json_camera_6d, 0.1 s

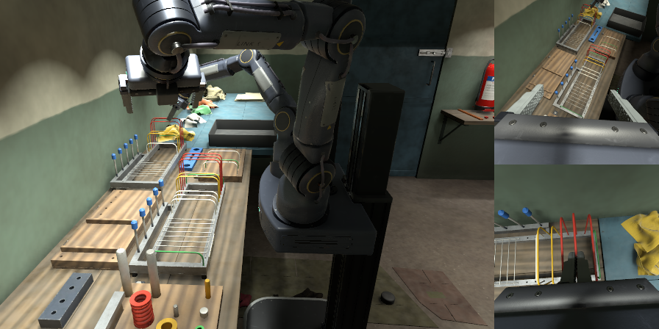R -370 -223 1558, -53 77 36, 4 -40 92, 3. L -158 -115 615, -25 30 92, 94 -13 30, 110. Base. Camera 1445, 0 -92 -39
{"right": {"position": [-0.370, -0.223, 1.558], "rotation": [-0.846, -0.503, -0.180, 0.040, -0.396, 0.917], "gripper": 0.003}, "left": {"position": [-0.158, -0.115, 0.615], "rotation": [-0.211, -0.944, 0.255, 0.944, -0.130, 0.302], "gripper": 0.110}, "base": [0.000, 0.000, 0.000]}

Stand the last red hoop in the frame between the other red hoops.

{"right": {"position": [-0.370, -0.218, 1.561], "rotation": [-0.845, -0.503, -0.180, 0.040, -0.397, 0.917], "gripper": 0.000}, "left": {"position": [-0.158, -0.115, 0.615], "rotation": [-0.211, -0.944, 0.254, 0.944, -0.130, 0.302], "gripper": 0.110}, "base": [0.000, 0.000, 0.000]}
